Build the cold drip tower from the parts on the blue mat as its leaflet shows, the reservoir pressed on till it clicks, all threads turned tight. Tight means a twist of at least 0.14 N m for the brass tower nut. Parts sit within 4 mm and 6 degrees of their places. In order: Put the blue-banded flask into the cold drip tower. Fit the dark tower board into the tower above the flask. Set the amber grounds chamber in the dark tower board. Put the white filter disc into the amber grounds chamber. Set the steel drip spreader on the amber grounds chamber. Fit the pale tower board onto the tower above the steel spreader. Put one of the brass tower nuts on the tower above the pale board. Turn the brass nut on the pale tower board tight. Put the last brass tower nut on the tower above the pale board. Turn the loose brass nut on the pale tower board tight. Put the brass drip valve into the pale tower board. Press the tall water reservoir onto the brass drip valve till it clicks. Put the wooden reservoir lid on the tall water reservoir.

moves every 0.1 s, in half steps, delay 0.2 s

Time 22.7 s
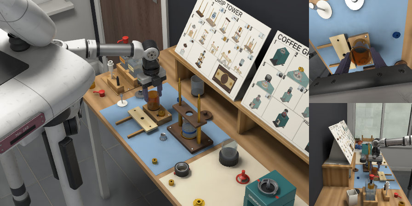C539 R481813648500600500586500552053e395738623

R500446482500502500500
R503440454500504500500
R506438422500508500500
R512434398500510500500
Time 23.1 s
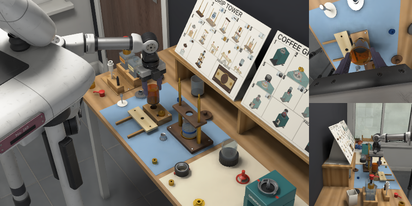C539 R481802646500600500586500551053e394733623

R519436386498510499500
R532440381498510499500
R546446384499508502500e547472504
R573454403
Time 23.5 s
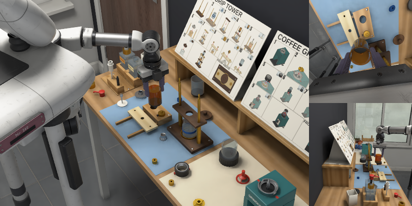C539 R484789624501600500589499545053e393724621

R595464430497498501500
R609478468498490499500
R608494500499484497500
R582510515501486498500
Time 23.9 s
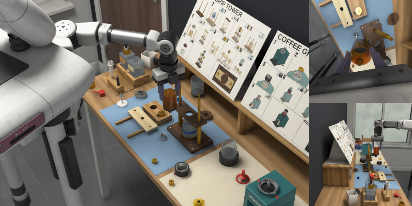C539 R501780605499600499590501544053e409719622

R550520517501490498500
R521516511
R506506505
hold
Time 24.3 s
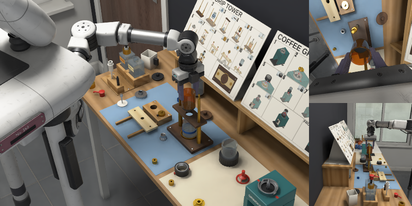C539 R516782608500600499585500552053e425720622

hold
R497516501
R497530501
R497534501
R500530500
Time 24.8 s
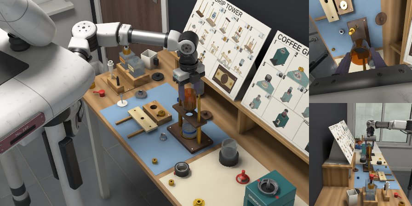C539 R516783608501600500585500552053e426721622

R500524500
R500516500
R500508500
hold
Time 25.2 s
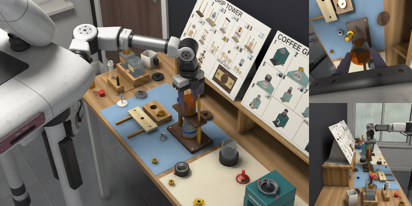C539 R516790608500600500585500552053e426724622

hold
R500500500
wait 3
R500500500500500500510
hold
hold
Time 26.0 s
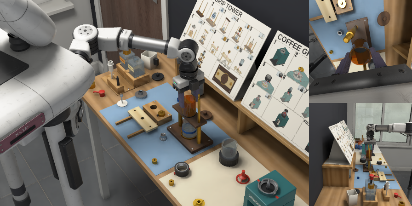C539 R516791608501600500585500552053e426724622

hold
R500492500
R500474500
R495460509500498500500
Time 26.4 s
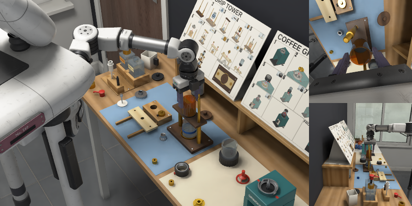C539 R516791608500600500585500552063e426724622

R481460533500496500500
R462472559500494500497
R441486584500492500497
R423502597500490500500
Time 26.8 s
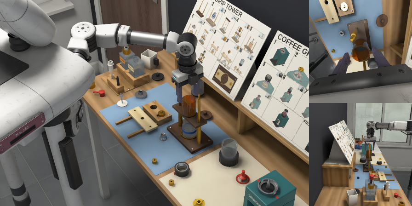C539 R514784611501600500585500553063e424721622

R409518597500492500495
R403532592
R398542584499500502495
R394548578
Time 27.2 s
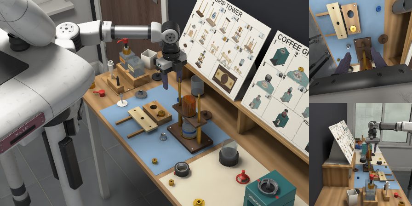C539 R499784630501600500581500558055e408722623

R393554571502504501495
R394556566502506501500
R394558562500506500495
R396560561500506500500
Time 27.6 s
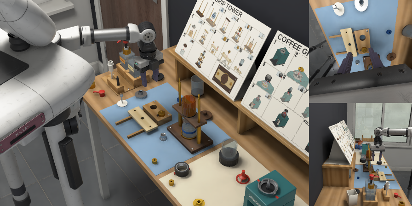C539 R477794648500600499582500557045e390727621

R403560558500506500495
R419556548502506501500
R446550531500504500495
R471536517
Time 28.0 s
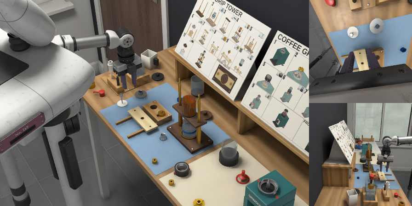C539 R455806661501600499585500553035e376734617

R489518508
hold
hold
hold
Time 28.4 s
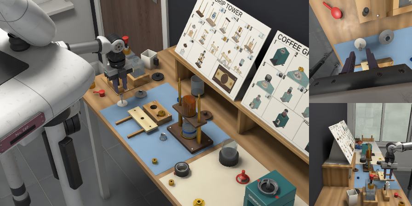C539 R447814665501600499585500552030e372738615

hold
R499518497
R499536497
R500542500
R502534501
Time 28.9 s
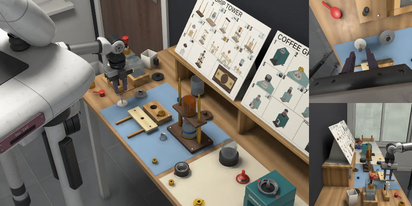C539 R447817665501600499585500552030e373739615

R500518500
hold
hold
R500500500502500501470
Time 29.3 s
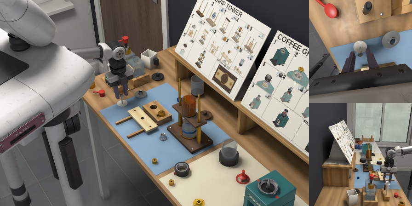C539 R447822665501600499585500552030e373742616

hold
hold
hold
hold
hold
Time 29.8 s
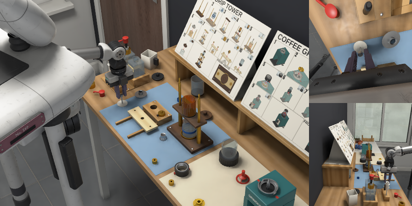C539 R447822665500600500585500552013e373742616

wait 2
R502482496
R507462490
R523442473
R540430453
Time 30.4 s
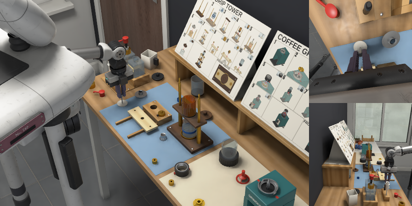C539 R447821665500600500585500552012e373742616

R555424436
R563424427
R567424422
R571426420497502501500
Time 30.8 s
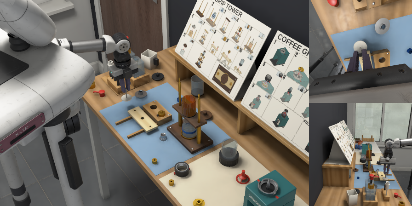C539 R454807656500600500585499552012e374733616

R573430421e539468511
R573432421
R574432419
R575432420
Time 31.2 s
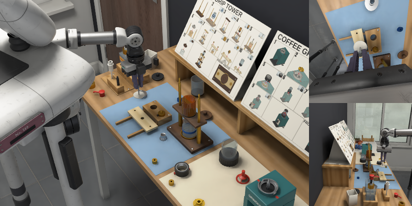C539 R469791639500600500586500551012e381725618

R579436422
R584438424
R592446431
R600456441
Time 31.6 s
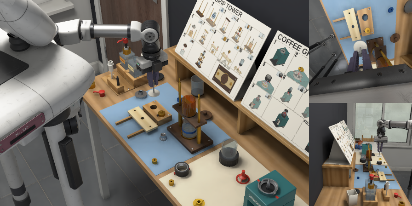C539 R485777622500600500586500551012e395716620

R600480459
R592504478
R568522495501498498500
R540528501
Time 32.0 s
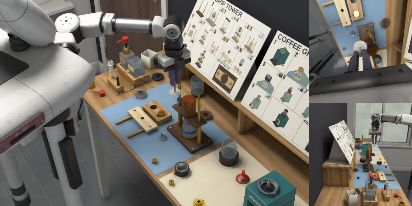C539 R506768609499600499586501551012e416711620

R517520502
hold
hold
hold
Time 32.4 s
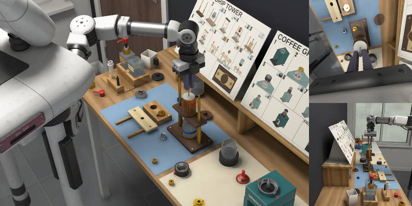C539 R516772608500600500585500552012e426714620

R499520502
R499540502
R499554502
R499556502
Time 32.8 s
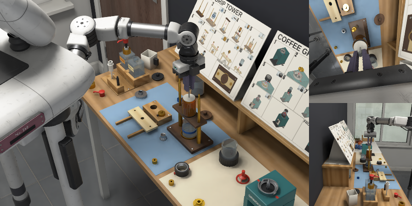C539 R516775608500600500585500552012e426714620

R498554499
R498548499
R500536500
R500522500
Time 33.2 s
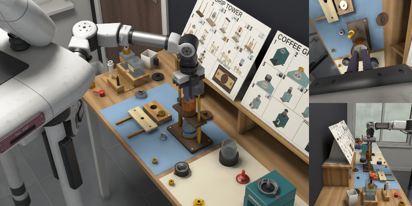C539 R516787608500600500585500552012e426720622

R500512500
hold
hold
R500500500
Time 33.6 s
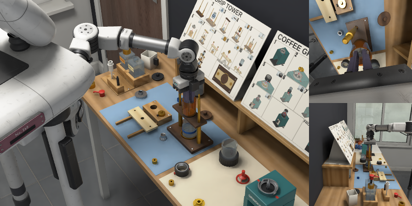C539 R516791608500600500585500552012e426722622

hold
hold
hold
R500500500500500500510
R500500500500500500506
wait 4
R500494500
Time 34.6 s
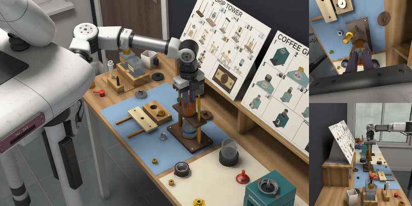C539 R516791608500600500585500552022e426722622

R500476500
R493460501
R475458501500498500500
R447466502500496500500
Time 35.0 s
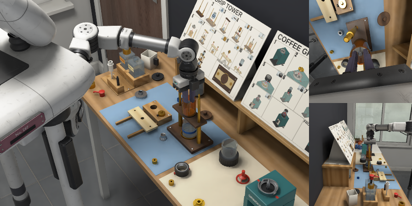C539 R516789608500600500585500552018e426721622

R415482512500492500500
R397498530500486500506
R395518556500482500500
R408534578499482502511
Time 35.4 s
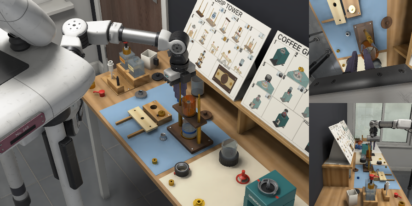C539 R505782609500600500584500555018e415717622

R426546595499482502500
R443554606500482500507
R452558610500482500500
R456558610500484500503
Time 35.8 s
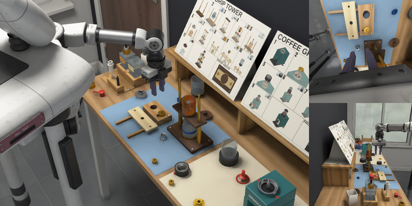C539 R485788625500600500576500565029e395720621

R460560612500484500500
R462562613502484501500
R464564612502484501500
R469564608502486501500
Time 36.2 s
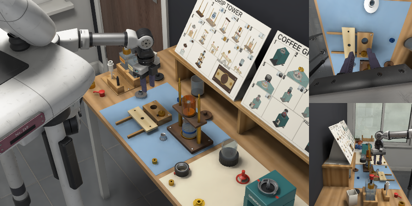C539 R476801649501600499567500574036e390728621

R473564596502488501500
R477558578502490501500
R488548550501494498500
R495536527501496498500
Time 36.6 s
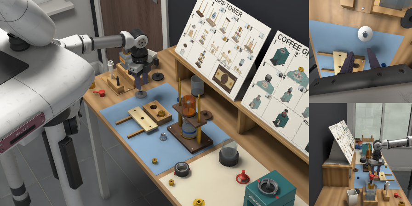C539 R469814671500600499558501581036e394738623

R499518511
R501504503502500501500
hold
hold
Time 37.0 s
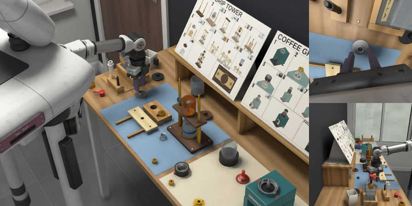C539 R467822679500600499556500583036e398743624

hold
R501518498
R501534498
R500540500
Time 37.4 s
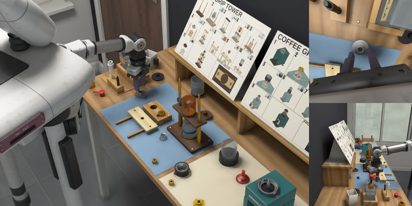C539 R467822679500600500556500583036e398743624

R499532502
R500518500
hold
hold
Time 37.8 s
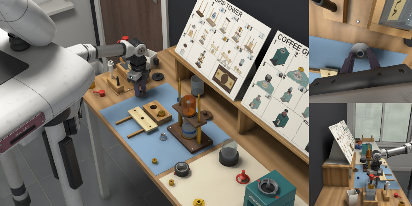C539 R467829679500600500556500583036e399747624

R500500500500500500464
R500500500
hold
hold
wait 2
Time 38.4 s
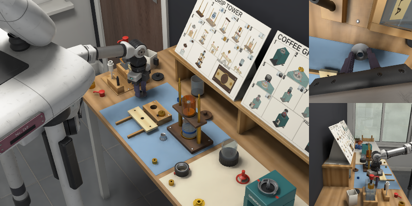C539 R467830679500600500556500583028e399747624

hold
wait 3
R503480495
R506458485
R514440460
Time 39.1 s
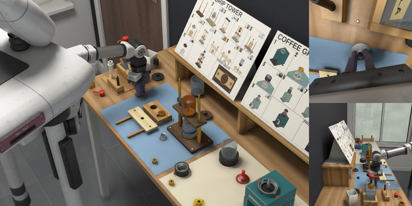C539 R467830678500600500556500583020e399747624

R521430434
R529424414
R533422402
R536424395
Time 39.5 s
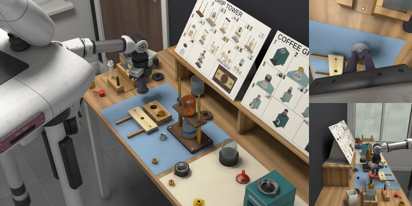C539 R470816668500600500556500583020e395739623

R537424393
R540428392
R542430393
R544430392
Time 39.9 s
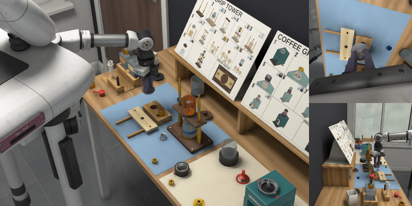C539 R478800646500600500556500583020e391728621

R546430393
R552432396
R560434401
R575442415
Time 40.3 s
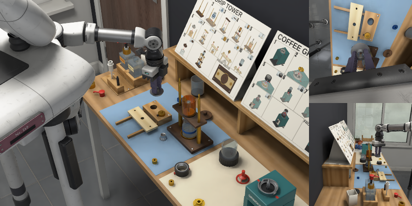C539 R487785623500600500556500583020e396718620

R589456433
R594482466
R590508495
R565528509
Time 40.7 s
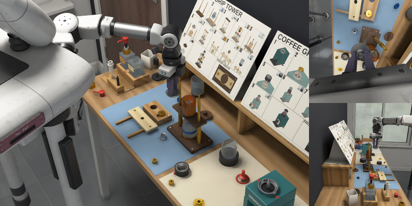C539 R503774607499600500556501583020e411711620

R539534511
R516522508
hold
R499500502
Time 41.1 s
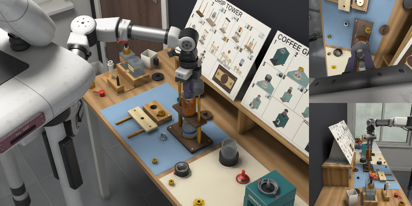C539 R516780608499600499556501583020e426714620

hold
R499502502
R499512502
R497522501
R498522499
